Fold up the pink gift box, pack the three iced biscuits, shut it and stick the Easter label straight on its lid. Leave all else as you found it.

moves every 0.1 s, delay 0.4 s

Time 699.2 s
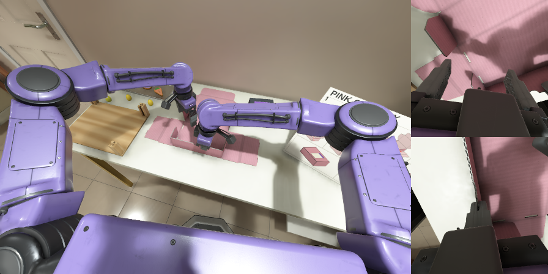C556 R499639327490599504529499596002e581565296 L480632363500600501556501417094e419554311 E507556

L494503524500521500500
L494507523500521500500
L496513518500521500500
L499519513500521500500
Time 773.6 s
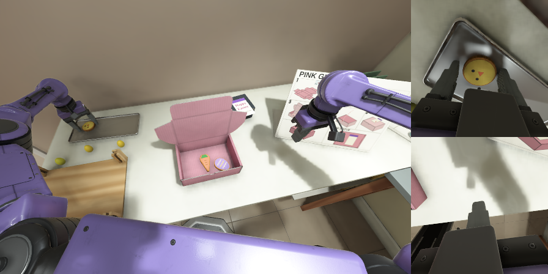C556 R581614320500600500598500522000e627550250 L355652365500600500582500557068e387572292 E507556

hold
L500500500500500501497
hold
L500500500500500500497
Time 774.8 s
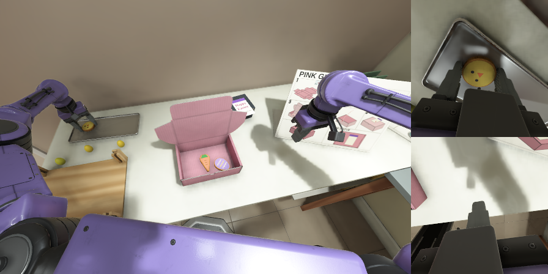C556 R581614320500600500598500522000e627550250 L355653365500600500582500557057e386572292 E507556

L535458473500509500500e472491454
L541463468499511500500
L544465466499511499500
L546470465499511499500
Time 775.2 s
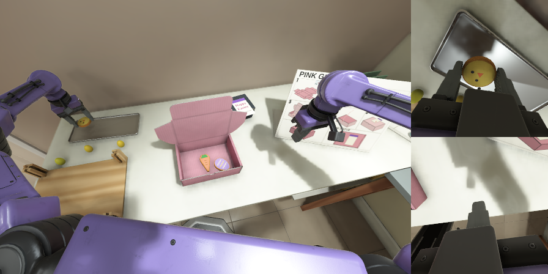C556 R581614320500600500598500522000e627550250 L358640363500600500583500555057e382566286 E507556

L549474465499512499500
L551482464499513500500
L553488464499514500500
L554494464499514500500
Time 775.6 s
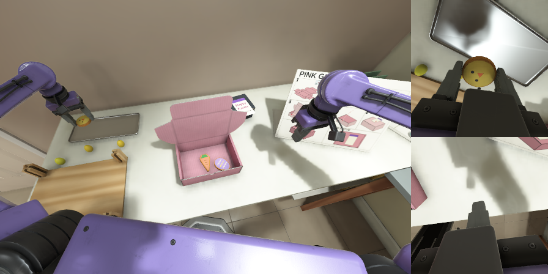C556 R581614320500600500598500522000e627550250 L372627352500600501590500545057e373565270 E507556

L555495464499514499500
L556496463499514499500
L556496463499514499500
L556496463499514500500
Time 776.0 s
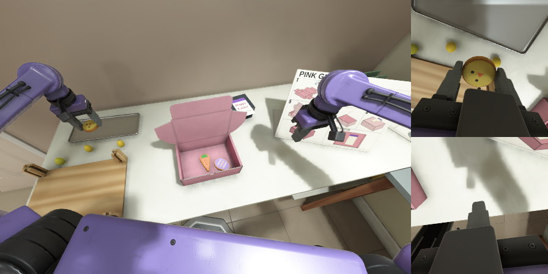C556 R581614320500600500598500522000e627550250 L389620340499600501595500530057e369571259 E507556

L555497463499514500500
L556497464499514500500
L557498466499514499500
L559499469499515499500
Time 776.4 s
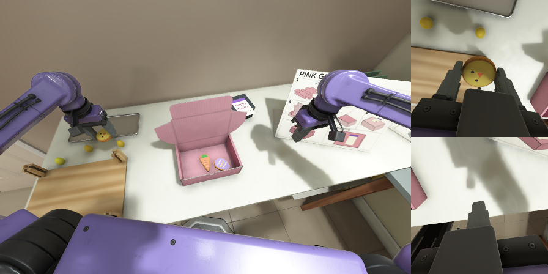C556 R581614320500600500598500522000e627550250 L409619327500600501599500513057e368576254 E507556

L560501472499517499500
L561502474499518499500
L561503476499518499500
L560504480499518499500e528456548
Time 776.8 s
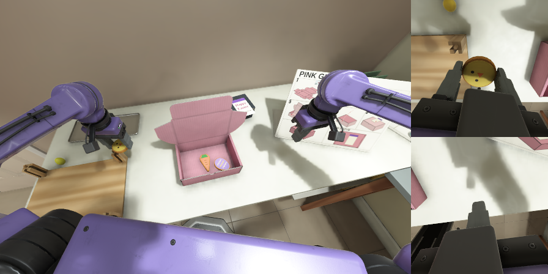C556 R581614320500600500598500522000e627550250 L428618315499600501600501497057e368574256 E507556

L558506485499519499500e534460550
L554508493499521499500e539469550
L549511500499522499500e542478547
L546512505499522499500e541487543
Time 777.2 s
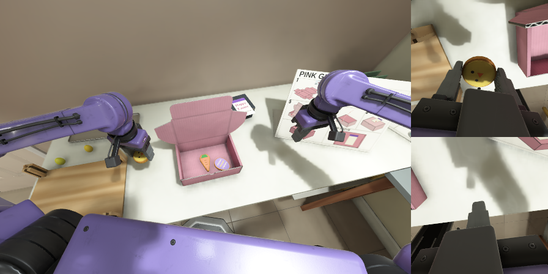C556 R581614320500600500598500522000e627550250 L449618306499600501597501476057e372561268 E507556

L545513507500522499500
L545514508500522499500
L544514508500522499500
L537511507500519499500
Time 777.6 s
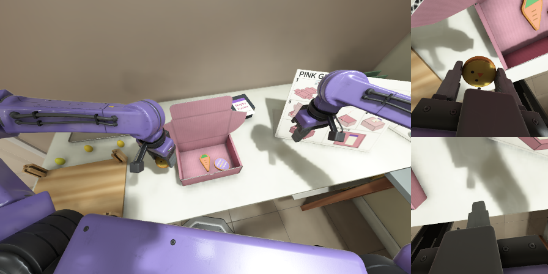C556 R581614320500600500598500522000e626550250 L467621303499600500588501453057e385549285 E507556

L528508505500514499500e525507519
L516505503500508499500e513507511
hold
L502501500500501499500
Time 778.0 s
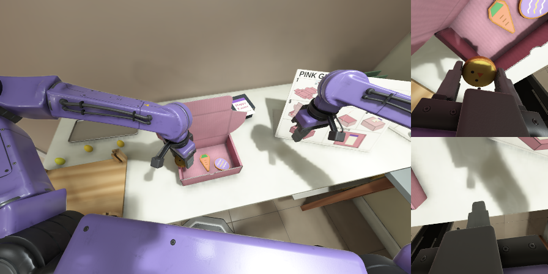C556 R581614320500600500598500522000e626550250 L482626306499600500573501431057e401546298 E507556

hold
hold
L500508500
L500519500
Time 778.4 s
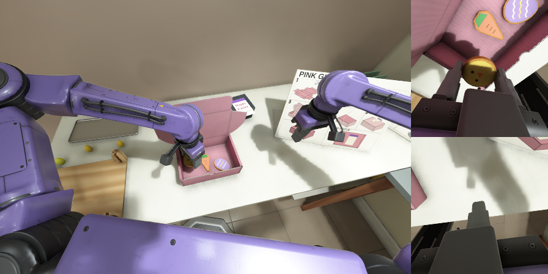C556 R581614320500600500598500522000e627550250 L488628307500600500566500424057e408548303 E507556

L500536500
L500546500e508524511
L500549500e507527511
L500545500e505527509
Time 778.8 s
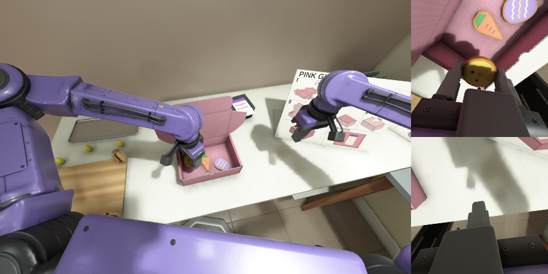C556 R581614320500600500598500522000e626550250 L488629307500600500566500424057e408548303 E507556

L500534500
L499524499500500500511
L500512499
hold
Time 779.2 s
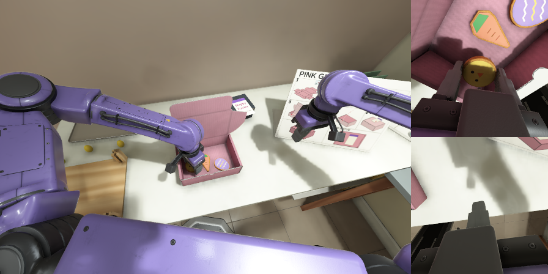C556 R581614320500600500598500522000e626550250 L488644307500600500566500424057e411555307 E507556

hold
hold
hold
L500497500
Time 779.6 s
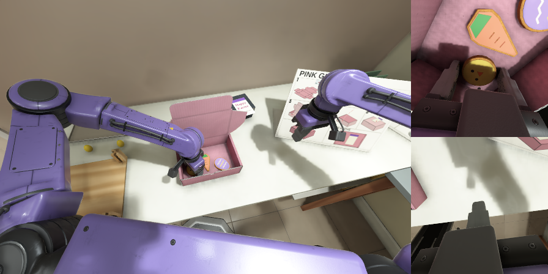C556 R581613320500600500598500522000e626550250 L488652307500600499566500424068e412561309 E507556

L500487500
L500474500
L500457500e491479492
L500446500
L500440500
L500443500e491472486
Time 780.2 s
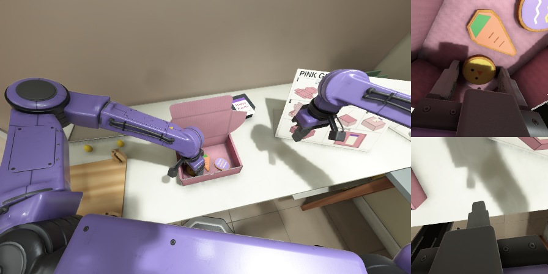C556 R581613320500600500598500522000e626550250 L488650307500600500566500425068e412560308 E507556

L500461500e494482490
L500481500
hold
L500500500500500500500
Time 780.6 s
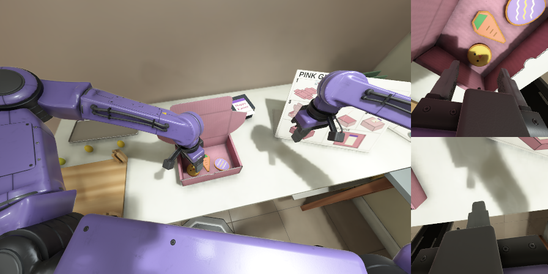C556 R581614320500600500598500522000e627550250 L488632307500600500566500424068e409552305 E507556

hold
hold
B499500500
B490500502
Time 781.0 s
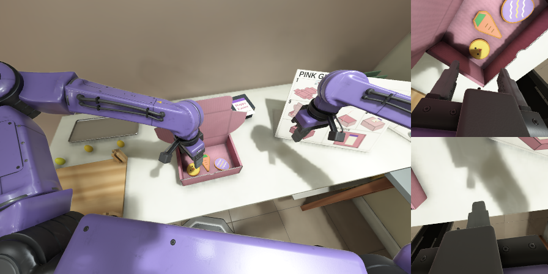C556 R581614320500600500598500522000e627550250 L488625307500600500565500424068e408547302 E507556

B475500505
L499499498 B458500508
B449500510
B448499510
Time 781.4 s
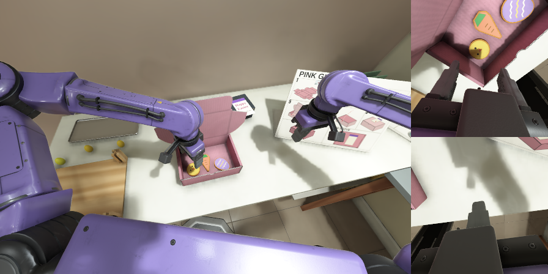C556 R581614320500600500598500522000e626550250 L488625307500600500565500424068e407547302 E507556

B456500509
B471500505
hold
hold
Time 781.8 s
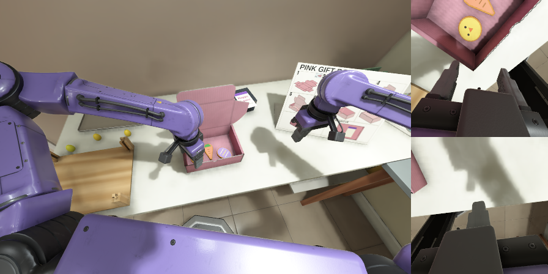C556 R581614320500600500598500522000e627550253 L488625307500600500565500424068e408547306 E507556

hold
hold
hold
hold
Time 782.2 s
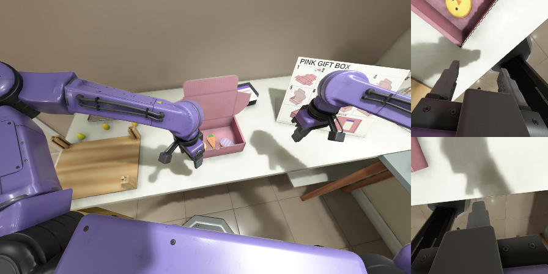C556 R581614320500600500598500522000e627550251 L488624307500600500565500424068e407547303 E507556

hold
hold
hold
hold
